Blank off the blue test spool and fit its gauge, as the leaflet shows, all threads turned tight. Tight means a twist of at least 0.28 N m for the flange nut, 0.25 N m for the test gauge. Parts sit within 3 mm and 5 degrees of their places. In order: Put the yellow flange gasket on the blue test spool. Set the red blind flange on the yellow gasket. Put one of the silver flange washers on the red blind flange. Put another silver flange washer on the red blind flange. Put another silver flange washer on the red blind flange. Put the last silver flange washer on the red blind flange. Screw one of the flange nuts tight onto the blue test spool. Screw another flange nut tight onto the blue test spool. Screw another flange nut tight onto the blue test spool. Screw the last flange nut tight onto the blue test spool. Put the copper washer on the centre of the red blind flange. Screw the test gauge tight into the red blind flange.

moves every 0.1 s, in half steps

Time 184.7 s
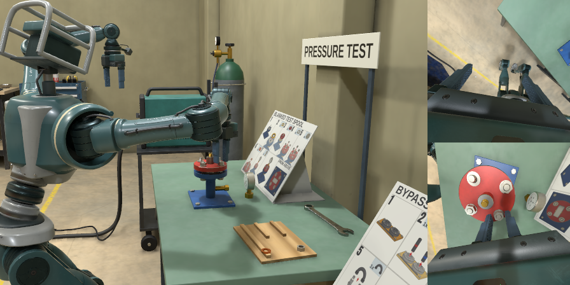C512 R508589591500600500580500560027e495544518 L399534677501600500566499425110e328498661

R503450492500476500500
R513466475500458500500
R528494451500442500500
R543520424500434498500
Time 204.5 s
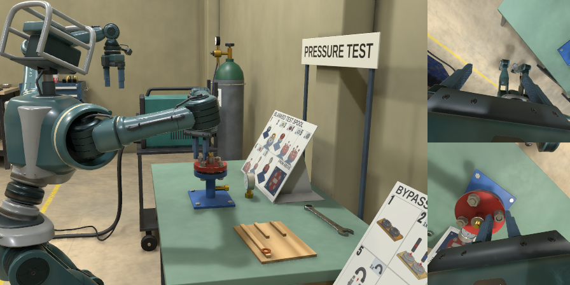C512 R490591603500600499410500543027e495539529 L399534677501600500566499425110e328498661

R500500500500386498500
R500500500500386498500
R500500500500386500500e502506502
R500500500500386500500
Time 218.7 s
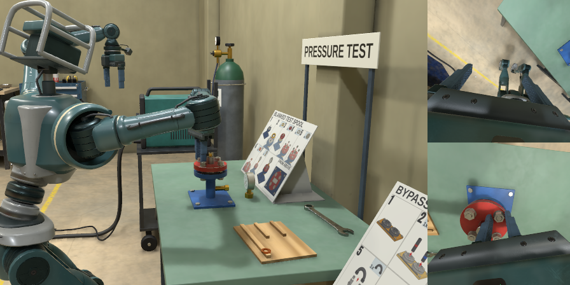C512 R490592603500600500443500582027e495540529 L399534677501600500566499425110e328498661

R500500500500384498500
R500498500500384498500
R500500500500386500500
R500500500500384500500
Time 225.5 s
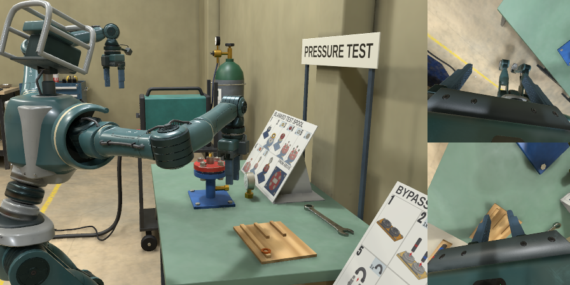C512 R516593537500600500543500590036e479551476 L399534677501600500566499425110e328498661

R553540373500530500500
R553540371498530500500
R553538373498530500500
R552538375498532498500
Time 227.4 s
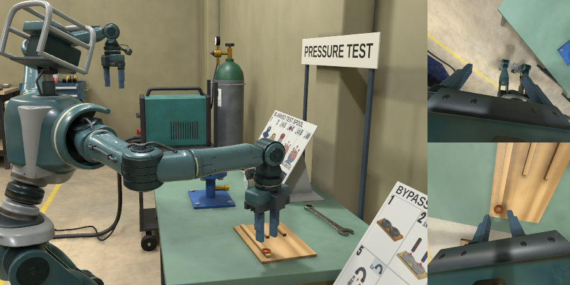C512 R534613491500600500578500562036e465560462 L399534677501600500566499425110e328498661

R498536504
R498540502
R500530502
R500522500
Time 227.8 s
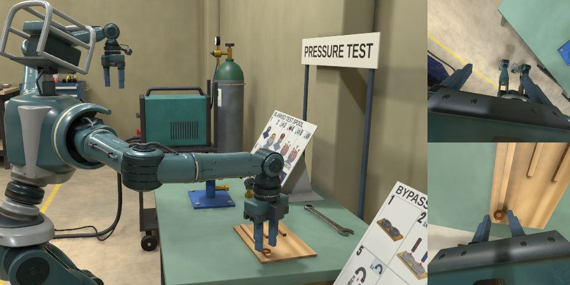C512 R533620491499600500578501562036e465559462 L399534677501600500566499425110e328498661

R500516500
hold
R500504500
R500502500500500500481
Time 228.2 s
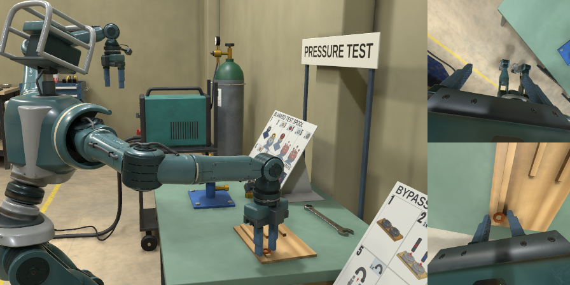C512 R533622491500600500578500562036e465559462 L399534677501600500566499425110e328498661

R500502500
hold
hold
hold
hold
R500500500500500500494
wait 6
R500500498
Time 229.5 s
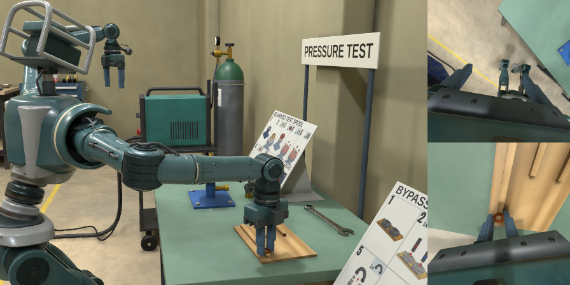C512 R533622491500600500578500562022e465559462 L399534677501600500566499425110e328498661

hold
hold
hold
R500480504
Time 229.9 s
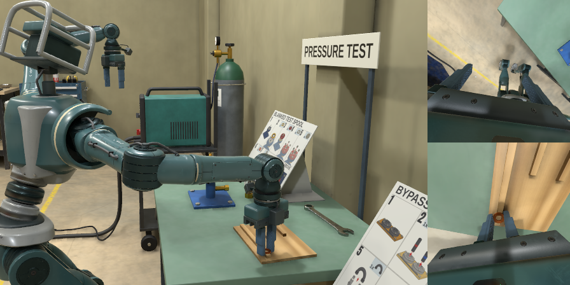C512 R533622491499600500578501562022e465559462 L399534677501600500566499425110e328498661

R495460511
R485448541
R475446574
R466448603500500500500
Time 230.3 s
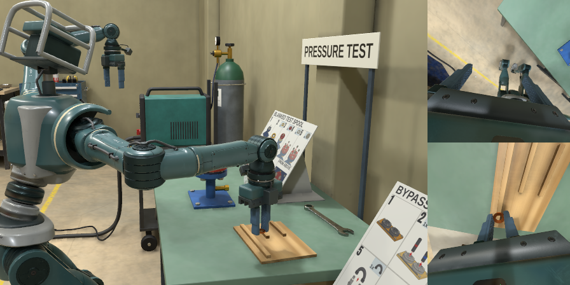C512 R530611502500600500578500562022e466559463 L399534677501600500566499425110e328498661

R459452616
R456456624
R455458626
R457458626
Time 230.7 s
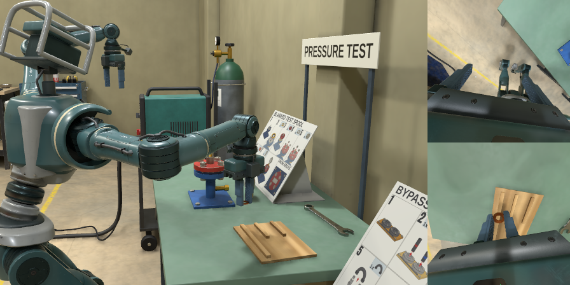C512 R521602528500600499578500562022e473555469 L399534677501600500566499425110e328498661

R458456622502500502500e550466558
R458456624e549458566
R456458622
R458456622
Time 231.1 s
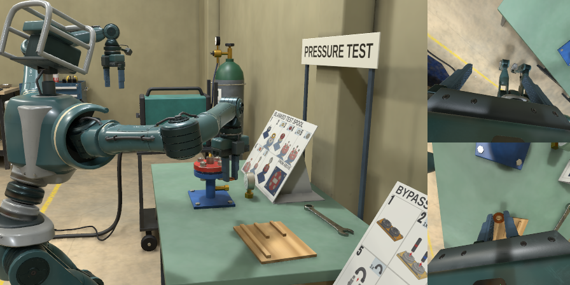C512 R513593554500600500578500562022e484547483 L399534678501600500566499425110e328498661

R458456624
R455456626
R456458624e526454606
R458462620e518458607
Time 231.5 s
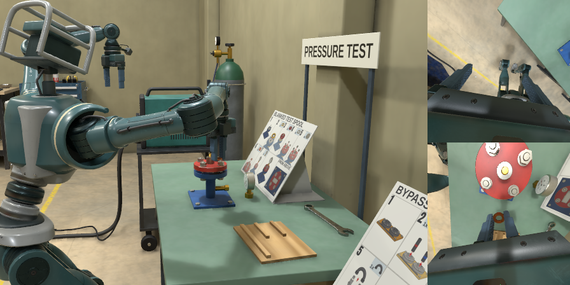C512 R504583580500600500578500562022e492538504 L399534677501600500566500425110e328498661

R461468612e510464606
R470484587e503476581
R479496560
R491502527
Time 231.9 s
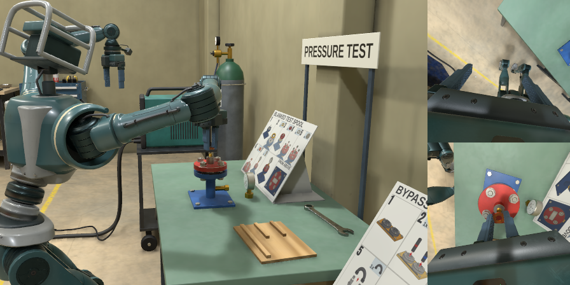C512 R499580597500600500578500562022e493533522 L399534678501600500566499425110e328498661

hold
hold
R500500500
hold
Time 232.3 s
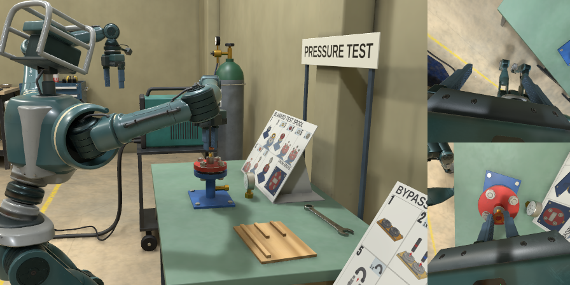C512 R499581597500600500578500562022e493533523 L399534677501600500566499425110e328498661

R502506500
R502512500
R502516500
R500514500
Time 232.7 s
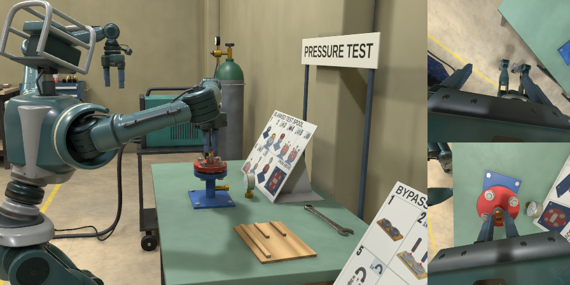C512 R499583597500600500578500562022e493534523 L399534677501600500566499425110e328498661

R500512498
R500510498
R500508500
hold
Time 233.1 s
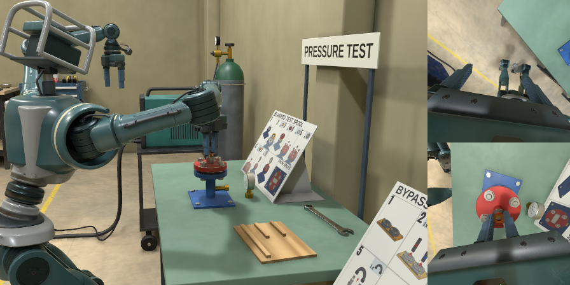C512 R499585597500600500578500562022e493535522 L399534677501600500566499425110e328498661

R500504500
R500504500
hold
hold
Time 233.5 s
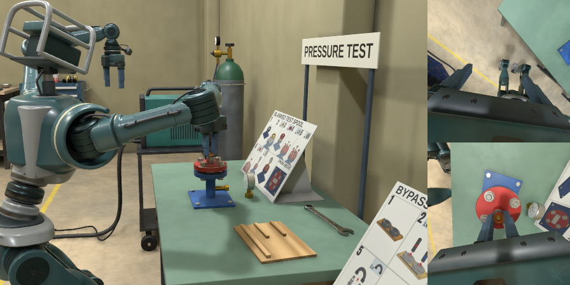C512 R499585597500600500578500562022e494535522 L399534677501600500566499425110e328498661

hold
R500502500
R500504500
R500506500
R500506500
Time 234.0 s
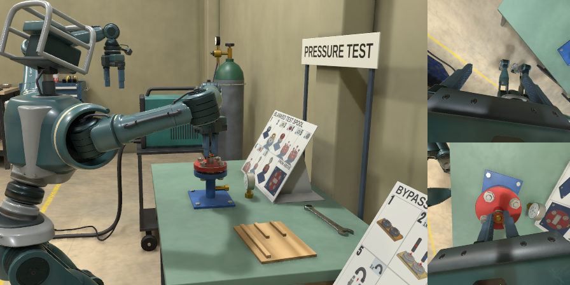C512 R499586597500600500578500562022e494535522 L399534677501600500566499425110e328498661

R500504500
R500502500500500502510
R500500500500500502508
R500500500500500500500
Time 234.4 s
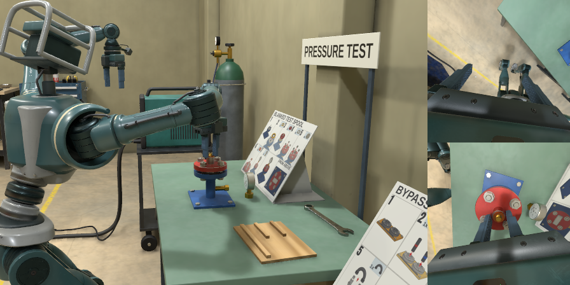C512 R499587597499600500578501562030e494535523 L399534677501600500566499425110e328498661

hold
hold
R502496500
R502492500
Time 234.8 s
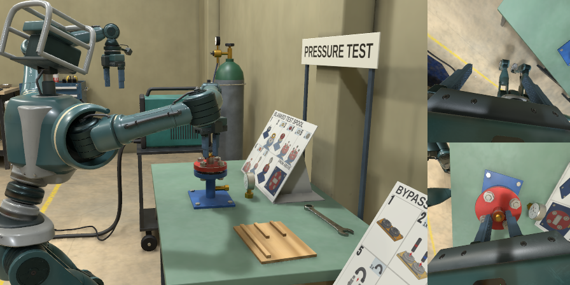C512 R499586597500600500578500562030e494535523 L399534677501600500566499425110e328498661

R500486500
R500482500500496500540
R502480500500474500540
R506482503500448500540
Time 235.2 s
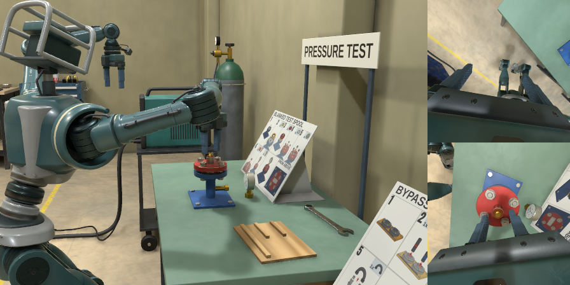C512 R499582597500600500570500572049e493534523 L399534677501600500566499425110e328498661

R512484503500424500534
R520488504500408498500
R526492505500398498500
R531496508500396498500
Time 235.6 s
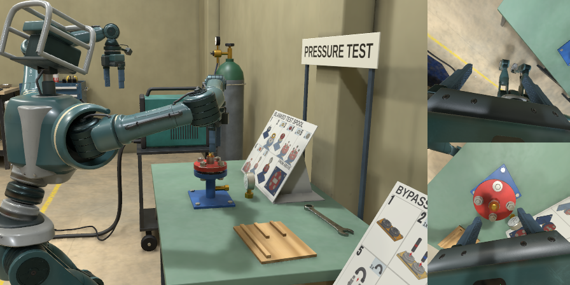C512 R504580598500600500510500600079e494536524 L399534677501600500566499425110e328498661

R535500508500396498500e502504518
R539502509500396498500e500502516
R545506511500396498500
R547510511500396498500
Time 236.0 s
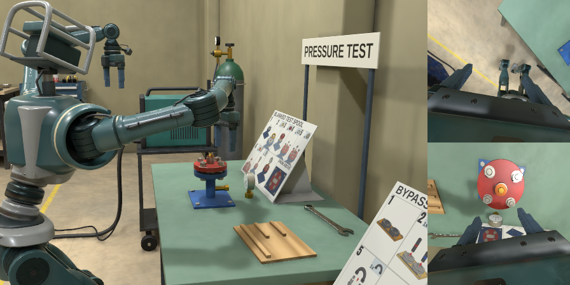C512 R512581600500600500439500579079e494537528 L399534677501600500566499425110e328498661

R547512511500394498500
R545514509500396498500
R541520509500396498500
R541524509500396498500
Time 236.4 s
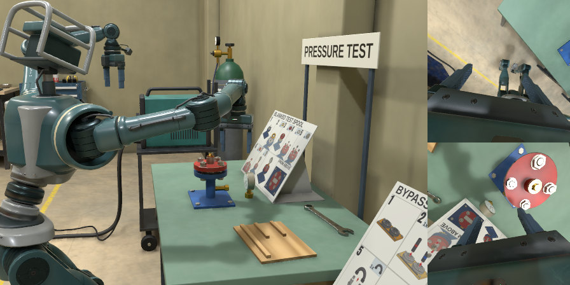C512 R522585602500600500401500516079e494540533 L399534677501600500566499425110e328498661

R539526510500396498500
R539528510500396498500
R533528508500396498500
R530528505500394498500
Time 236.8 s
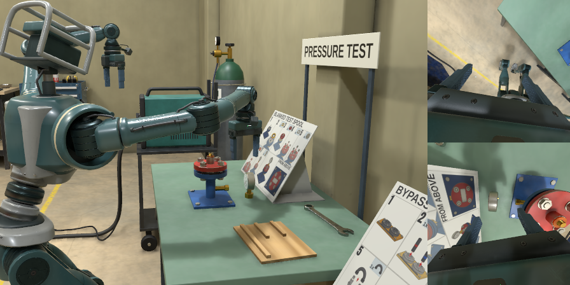C512 R529590604500600500417500444079e494544537 L399534677501600500566499425110e328498661

R524526505500394498500e500510516
R517524506500394498500e499506512
R512522503500396498500
R506520501500400500500
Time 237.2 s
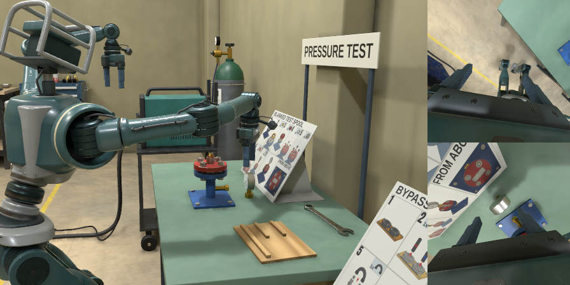C512 R533595604500600500479500402079e494546540 L399534677501600500566499425110e328498661

R502516500500416500500
R500512500500440498500
R500506500500466498500
hold
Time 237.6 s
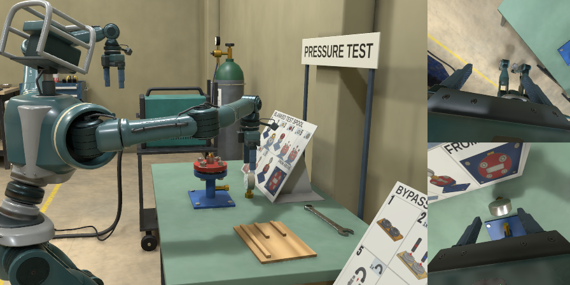C512 R533597604500600501516501401079e495548540 L399534677501600500566499425110e328498661

hold
hold
R500500500500526500500
R500500500500554502500
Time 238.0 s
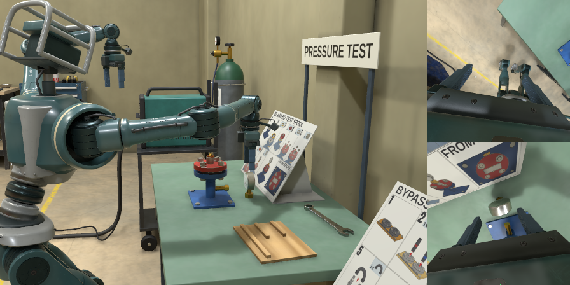C512 R533597604500600500504500400079e495548540 L399534677501600500566499425110e328498661

R500500498500580502500
R500500498500596502500
R502500498500606500500
R502500498500606500500
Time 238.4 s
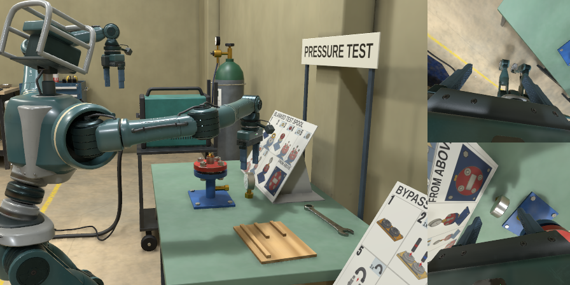C512 R533597604500600500439500421079e495548540 L399534677501600500566499425110e328498661

R500502500500608502500
R500502500500606502500
R500502498500606500500
R500500498500606500500e500494498
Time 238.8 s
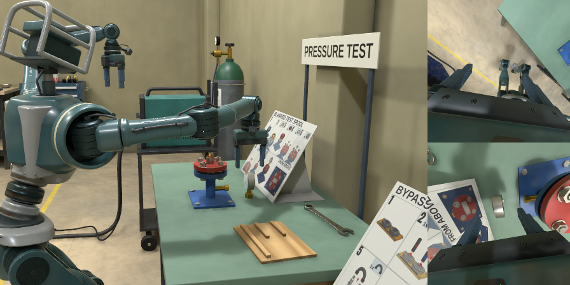C512 R533598604500600500401500487079e495548540 L399534677501600500566499425110e328498661

R500500498500606502500
R500500500500604502500
R500502500500606500500
R500502498500606500500
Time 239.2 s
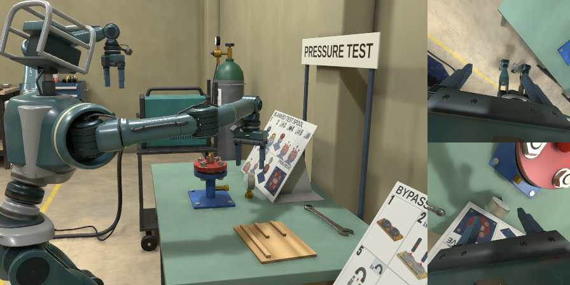C512 R533598604500600499419501559079e494547540 L399534677501600500566499425110e328498661

R500500498502608500500
R500500500502604502500
R500500500500584502500
R500502500500560500500e500490502
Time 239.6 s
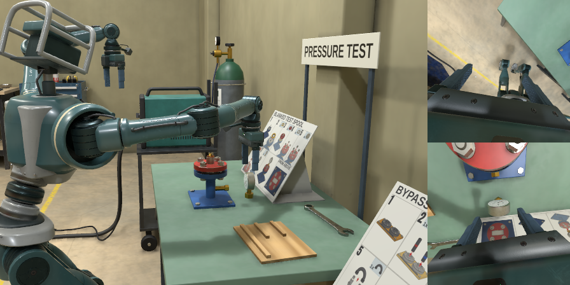C512 R533598603500600500473500596079e495547540 L399534677501600500566499425110e328498661

R500500498500534500500
hold
R500500500
hold
